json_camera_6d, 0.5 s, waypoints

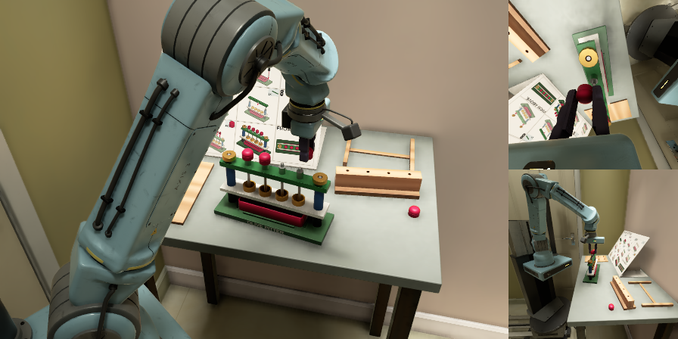R 97 -30 917, 3 79 61, -42 57 -71, 22. Base. Camera 736, -3 -79 -62
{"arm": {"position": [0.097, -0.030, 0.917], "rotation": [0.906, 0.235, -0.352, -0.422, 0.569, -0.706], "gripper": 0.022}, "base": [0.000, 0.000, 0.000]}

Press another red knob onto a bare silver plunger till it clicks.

{"arm": {"position": [0.051, -0.027, 0.932], "rotation": [0.906, 0.237, -0.351, -0.423, 0.569, -0.706], "gripper": 0.010}, "base": [0.000, 0.000, 0.000]}
